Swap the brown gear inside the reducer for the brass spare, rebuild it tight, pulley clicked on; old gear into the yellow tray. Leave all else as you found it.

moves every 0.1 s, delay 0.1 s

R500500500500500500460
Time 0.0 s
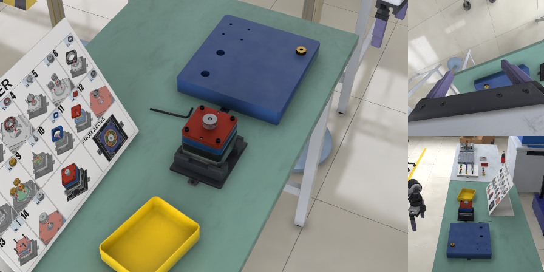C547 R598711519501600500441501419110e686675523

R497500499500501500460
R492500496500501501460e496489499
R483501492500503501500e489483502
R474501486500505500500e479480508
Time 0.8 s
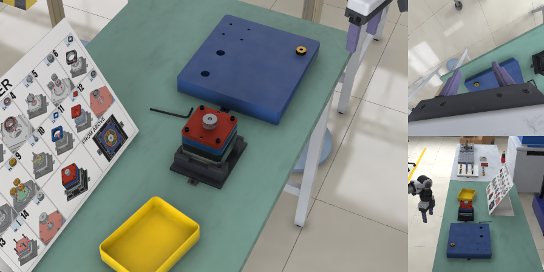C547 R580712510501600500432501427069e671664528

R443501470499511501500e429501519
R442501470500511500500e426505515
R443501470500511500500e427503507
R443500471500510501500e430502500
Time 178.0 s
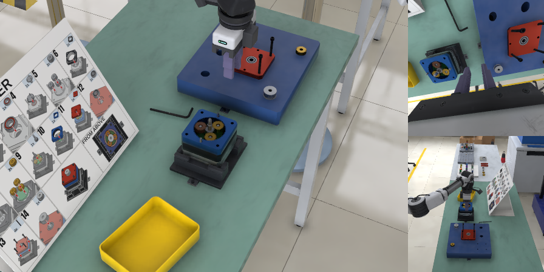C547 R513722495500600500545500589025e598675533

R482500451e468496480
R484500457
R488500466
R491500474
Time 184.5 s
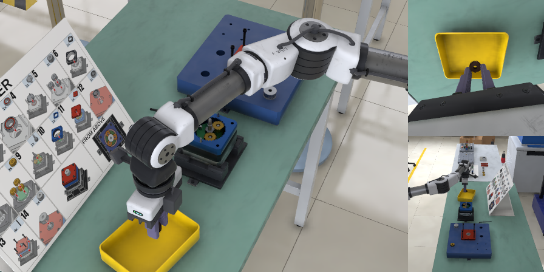C547 R479741411500600500545500589022e546684473

R500509500
R500516500
R500522501
R500524501
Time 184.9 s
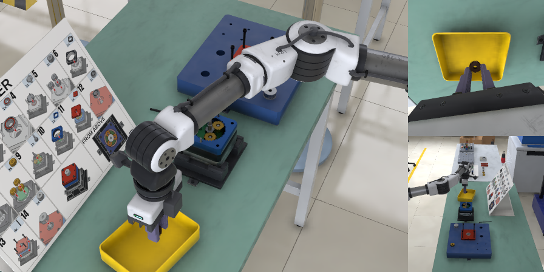C547 R479746411500600500545500589022e546687473

R500521500
R500517500e498506498
R500513500
R500508500
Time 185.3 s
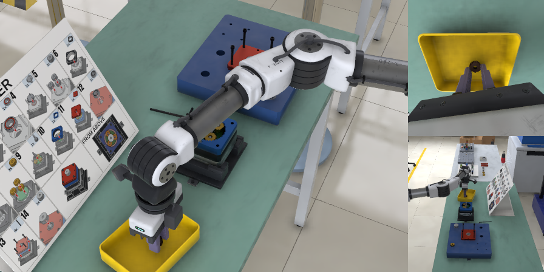C547 R479754411500600500545500589022e546690473

R500505500
R500503500
hold
hold
R500502500500500499514
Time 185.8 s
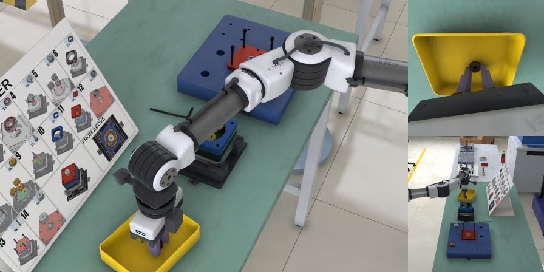C547 R479756411499600500545500589022e546691473

R500501500
hold
hold
hold
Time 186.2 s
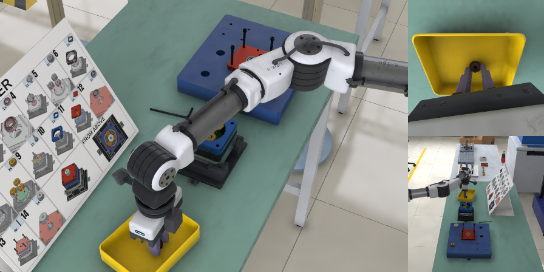C547 R479756411500600500545500589027e546691473

hold
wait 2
R500495500
R500489500
R500480500
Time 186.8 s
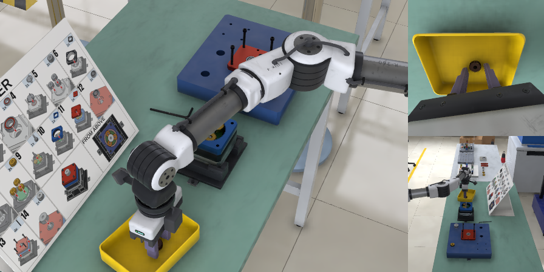C547 R479754411500600500545500589036e546691473

R500472500
R500462501e502478499
R502456503
R507454510500501500500
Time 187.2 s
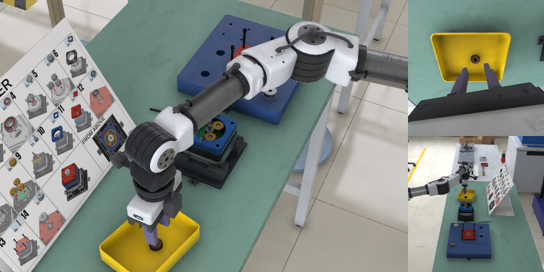C547 R479739412500600500545500589036e546683473

R512458519500502500500
R518467532500503500500e515479534
R525477541500504500500e520483545
R530487548500505500500e525489552
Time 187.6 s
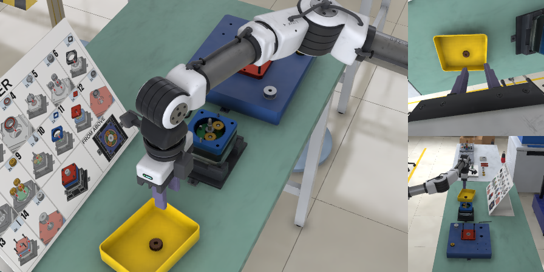C547 R485726421500600500548500588036e550677481

R533495552500505499500e531492555
R534499555500506499500e534497554
R534500556500506499500e537499551
R534501556500506499500e541499548
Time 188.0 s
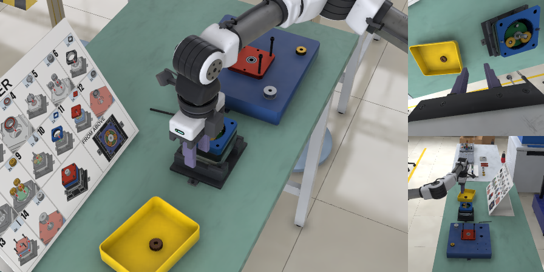C547 R500724446499600500556500583036e566673508

R534501556500505499500e544498544
R535501556500505499500e546500541
R535500556500506499500e548501537
R535500556500506499500e550502533
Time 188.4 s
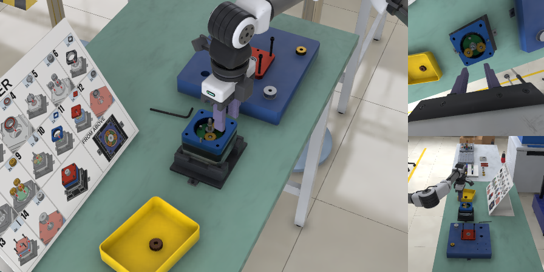C547 R514724469500600500562500578036e585672525

R534501555500505500500e552502529
R534501555500505500500e553505526
R534500556500506499500e553505522
R534500556500506499500e552505517
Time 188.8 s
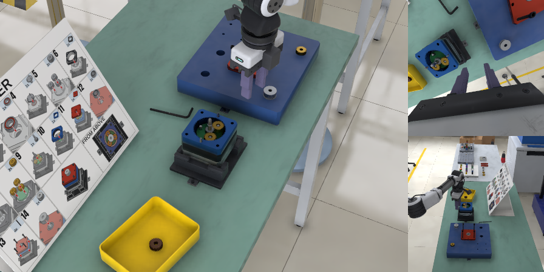C547 R527724489499600500567500574036e602673534

R534500555500506500500e553504513
R535501555500505500500e553506510
R535500555500505499500e549507507
R534500555501506499500e546507504
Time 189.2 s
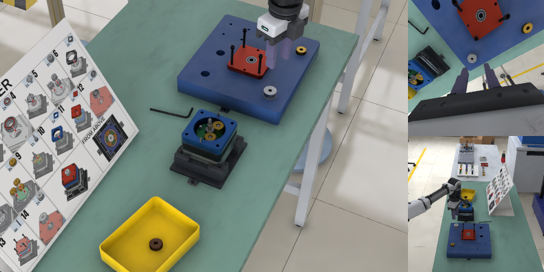C547 R541724512500600499573501569036e624676540

R533502554501506500500e544506501
R530509549500505500500e538507499
R527515543500504499500
R521519535501503499500
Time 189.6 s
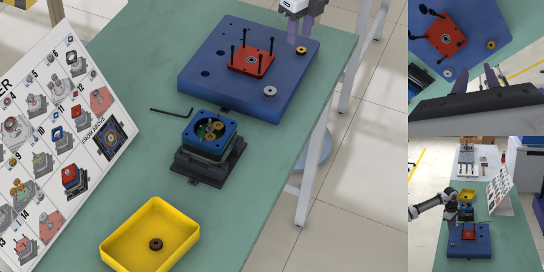C547 R554726533500600499578501563036e643679541

R517519527501503500500
R511515518
R507509511
R503505505
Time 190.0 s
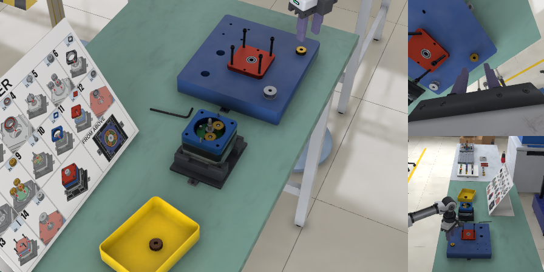C547 R560733543500600500580500560036e651684540

Re500498500
hold
hold
R497504498500502500500
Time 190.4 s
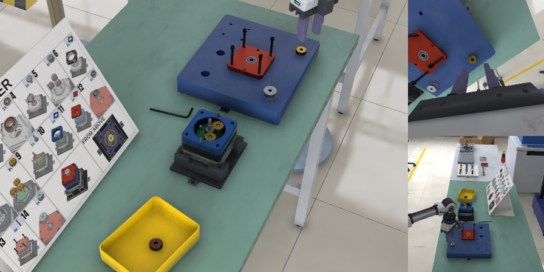C547 R561734544500600500580500560036e651684540

R495509497500504500500
R496516497
R498520499
R499521499e499509501
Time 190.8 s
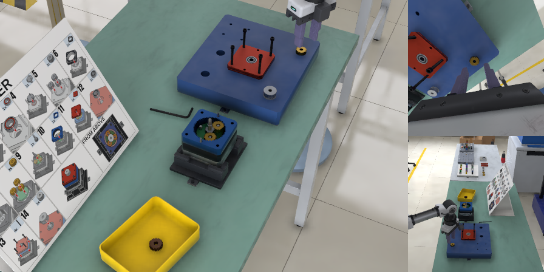C547 R559738543500600500582500557036e650686541

R499519500e501505500
R500515500e501505500
R500511500
R500507500
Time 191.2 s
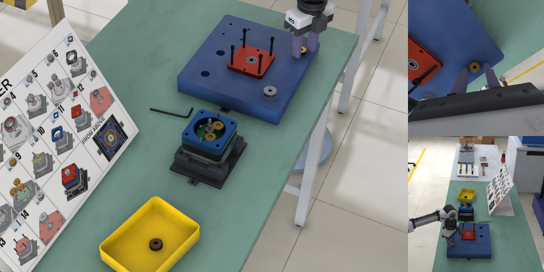C547 R559745543500600500582500557036e650690541

R501505500
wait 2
R500502500
R501501499500500500464
hold
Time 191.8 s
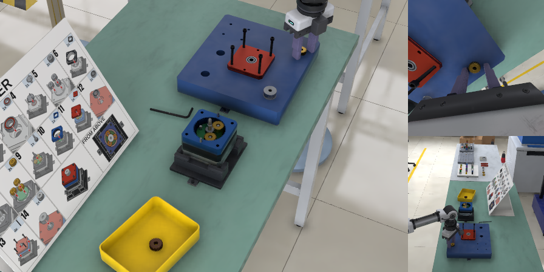C547 R559746543500600500582500557036e650690541

hold
R500500500
hold
hold
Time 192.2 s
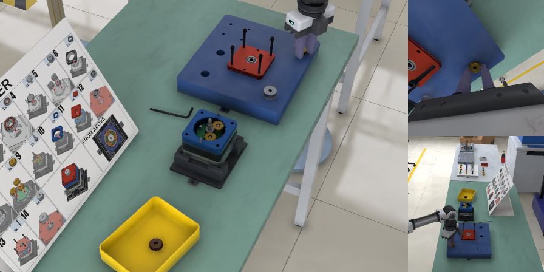C547 R559746543500600501582500557022e650690541

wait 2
R500496500
R500491500
R500482500
R499473499
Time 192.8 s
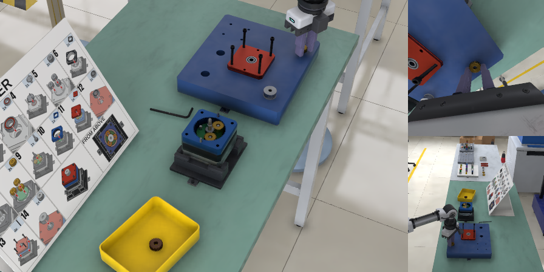C547 R559744543500600500582500557022e650690541

R495463494499499500500e493480499
R490459488499498500500e488476499
R483461479500496500500e480476499
R476468471500494500500
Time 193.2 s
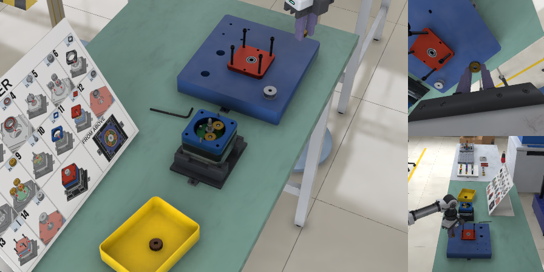C547 R556727538500600500580500560021e646680541

R468478462500492500500
R463487456500492500500e456489499
R460495453500491500500e452490497
R460499452500490500500e451494495
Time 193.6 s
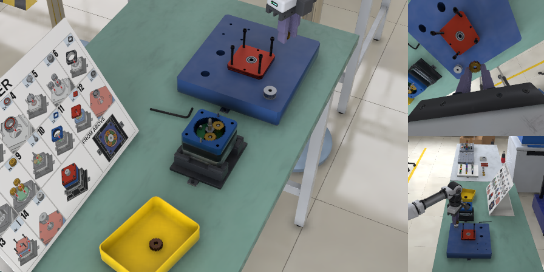C547 R543721523500600500574500567021e634676541

R460500452499490500500e450497493
R460500452499491500500e448497489
R459500451500491501500e449497486
R460501451500490501500e449498482
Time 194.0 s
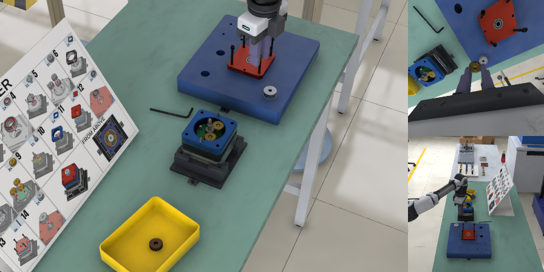C547 R527721503501600500564500577021e613674538

R461500453500490501500e449499479
R462499454500491500500e451499476
R465500458500492500500e456499475
R470500464500493501500e464500477
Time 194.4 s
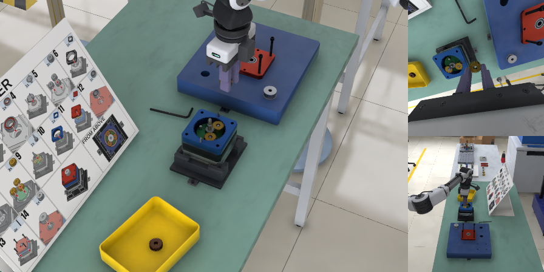C547 R509721482501600500552499586021e587673526

R476500471500494501500e473501481
R481500477500495501500e479501484
R487500485e485500488
R492500491500498500500
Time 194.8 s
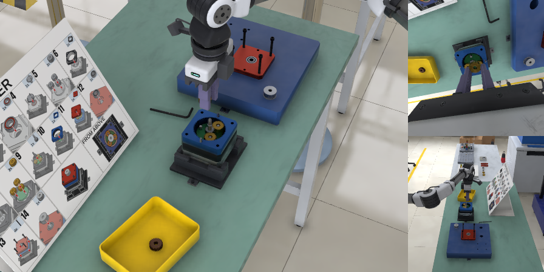C547 R501721472500600500546500589021e577674519

R497500496
hold
hold
hold
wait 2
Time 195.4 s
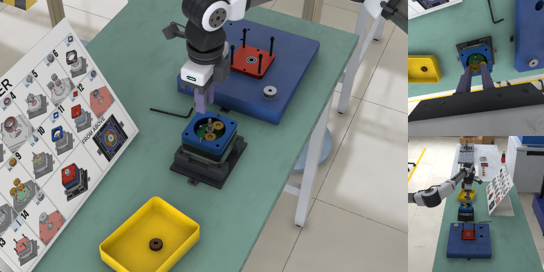C547 R500721471500600500545500589021e576674519

R500503500
R500508500
R500514500
R499518500
R499519500
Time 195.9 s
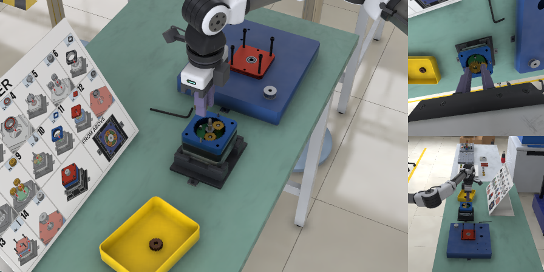C547 R500724471500600500545500589021e576675519

R500518500e502506503
R500515500
R500513500
R500511499
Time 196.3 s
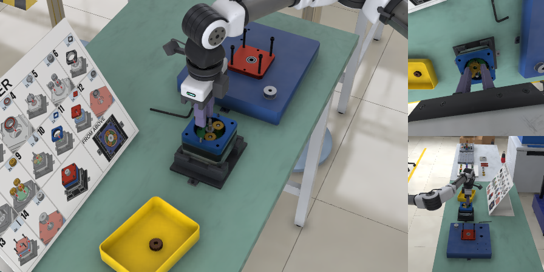C547 R500732471500600500545500589021e576679520

R500510500
R500508500
R500506500
R500504500
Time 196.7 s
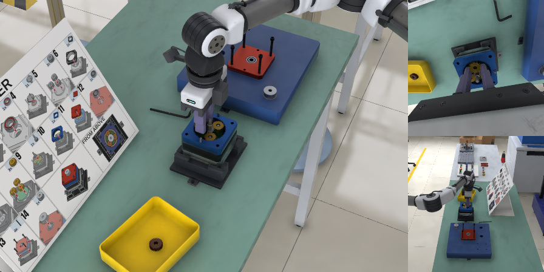C547 R500736471500600500545500590021e576681520

R500502500
R500501500
hold
hold
hold
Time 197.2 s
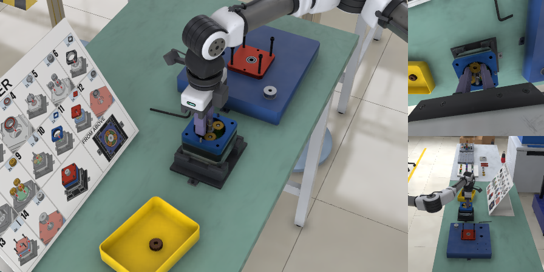C547 R500737471500600500545500589021e576682520

R500502500
R500503500
R500503500
R500503500500500500510
R500502500500500500504
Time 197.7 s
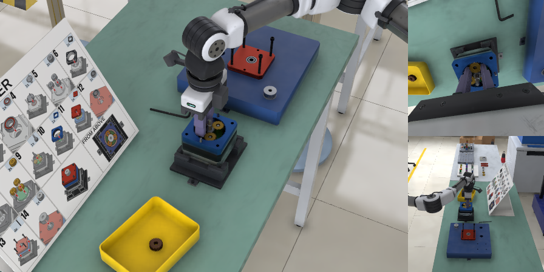C547 R500738471500600500545500589021e576682520

hold
hold
hold
hold
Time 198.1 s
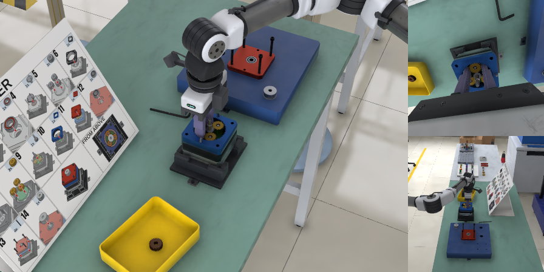C547 R500738471500600500545500590025e576683520

hold
R500498500
R500495500
R500489500
R500485500e502489499
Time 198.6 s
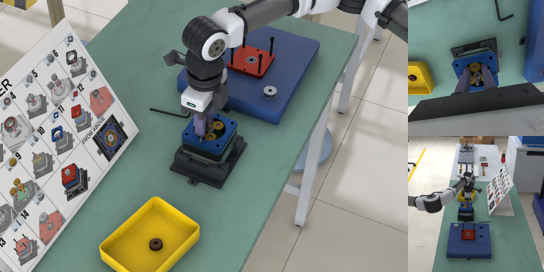C547 R500736471500600500545500589025e576682520

R500479500
R500475500500500500540
R501475500500500500540
R501479502500500500540
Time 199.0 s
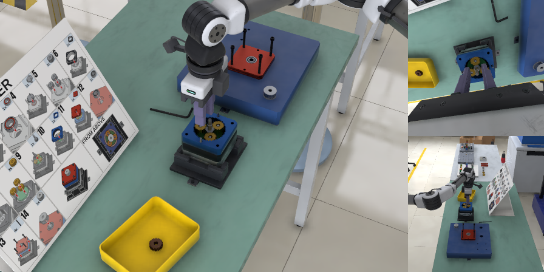C547 R500728471500600500545500589025e576678520

R504486509500500500540
R507494516500500500540e511496508
R512499527500500500540e520498515
R516500537500500500540e526500519
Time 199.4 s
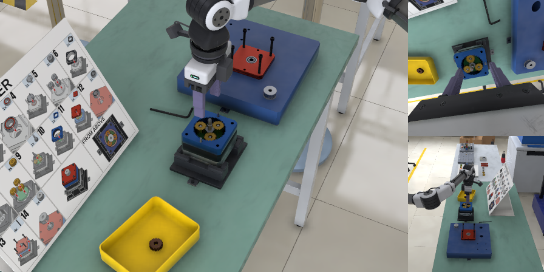C547 R503723477500600500545500589065e581675523

R521500547500500500538e533502523
R524500554e538503524
R525500557e539503522
R525500557e538504519
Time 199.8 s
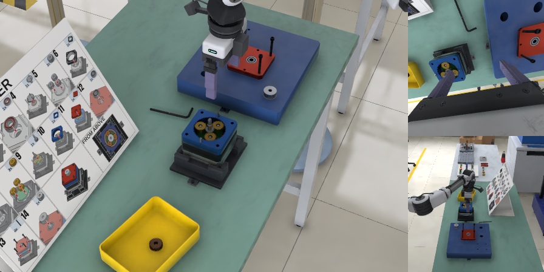C547 R511723495500600500545500589103e592676530

R525500556e536504516
R525500554e536505514
R522500549e530503510
R519501543e524501507
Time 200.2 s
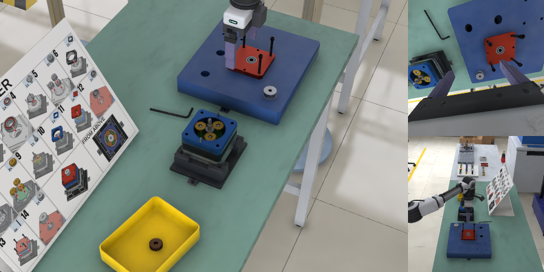C547 R522723520500600500545500589103e610678538

R515503535
R512505527
R508507518
R505506511
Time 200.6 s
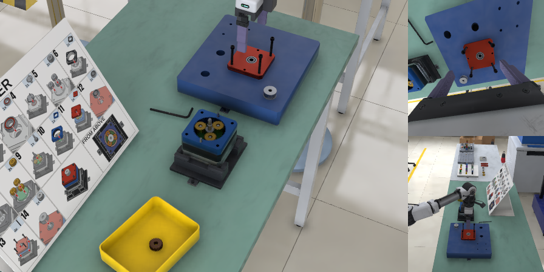C547 R527724532500600500545500589103e616679539

R502504504
hold
hold
hold
R501504500
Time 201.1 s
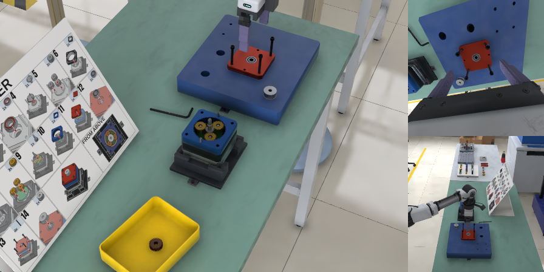C547 R527726533500600500545500589103e617680540

R502510500
R502520501e504508502
R501528501e502510502
R501531500
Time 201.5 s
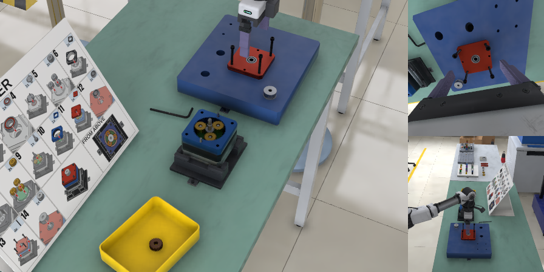C547 R528733534500600500545500589103e618683541

R500530500
R500526500
R500520500
R500514500
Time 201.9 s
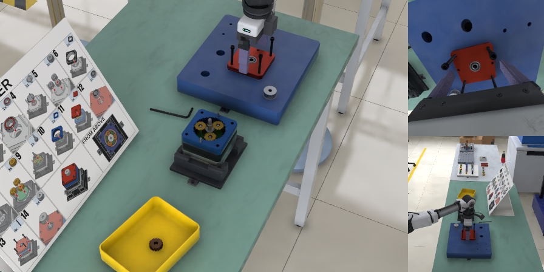C547 R528743533500600500545500589103e619688541

R500508500
hold
R500501499
R500500500500501500460
R500500500500501500460
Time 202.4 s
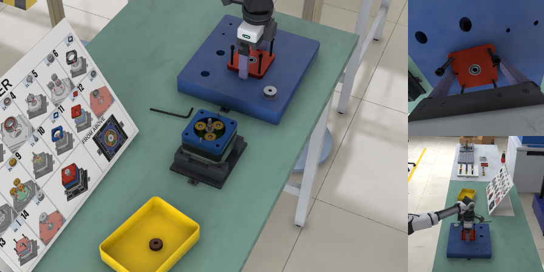C547 R528746533500600500545500589103e619691541

R500500500500500500460
hold
R500500500500500500460
R500500500500500500490
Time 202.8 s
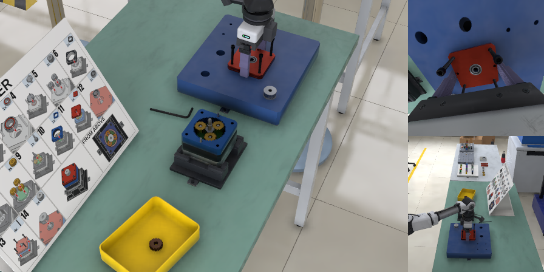C547 R528746533500600500545500589089e619691541

R500500500500500500490
R500500500500500500490
hold
hold
